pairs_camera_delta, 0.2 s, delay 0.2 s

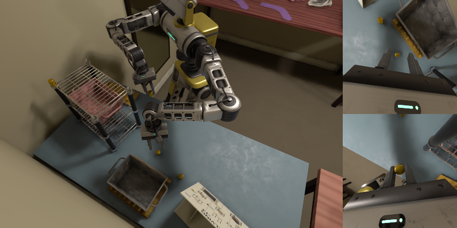R -109 -113 1000, 26 77 58, -96 25 10, 25. L -67 148 874, 5 76 65, -99 9 -4, 44. Base. Camera 986, -2 -57 -82

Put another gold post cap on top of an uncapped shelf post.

R: position x=-40 y=-44 z=-80 rotation rx=+0.2 ry=+1.3 rz=+0.7 grip=-25 | L: position x=+0 y=+0 z=+0
